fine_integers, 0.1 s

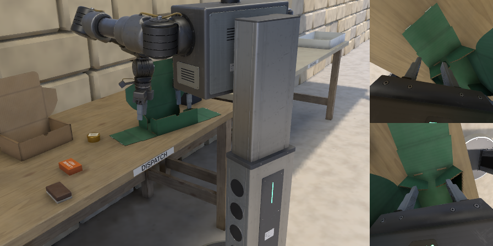R 485 -115 83, 0 -1 -100, -100 -4 0, 70. L 437 140 104, 11 4 -99, 68 -74 4, 50. Base. Camera -861 831 645, 76 -53 -37, -58 -81 -3
48524,-11502,8260,22548,-21745,35,7039,43729,13968,10422,29195,11432,1867,4963,0,0,0

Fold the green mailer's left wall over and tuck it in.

48672,-11309,7271,22577,-21790,-81,6966,45229,19695,9072,30552,7079,2089,4963,-3,0,-1
